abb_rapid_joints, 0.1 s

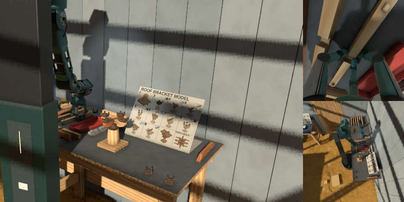R joints -4 15 65 40 -68 101, 477 97 18, 0 1 -100, -31 -95 -1, 20, tips 0 -27 154, 15 9 152, -10 6 155. Torso joints 752. Base. Camera -1106 -805 696, 93 25 -29, 28 -96 7
MoveAbsJ [-4.3,15.4,64.9,40.2,-68.4,100.8], vmax, fine, tool0;
g_MoveTo 20.4;
Set_thumb [0.0,-27.2,153.6];
Set_index [14.9,8.6,152.2];
Set_middle [-9.7,5.6,154.5];
Set_torso [751.9];
Set_base [0.0,0.0,0.0];

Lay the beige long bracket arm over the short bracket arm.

MoveAbsJ [-4.4,15.4,64.9,40.2,-68.3,100.8], vmax, fine, tool0;
g_MoveTo 0.2;
Set_thumb [0.0,-13.6,148.1];
Set_index [3.1,1.4,146.1];
Set_middle [3.3,-2.4,145.5];
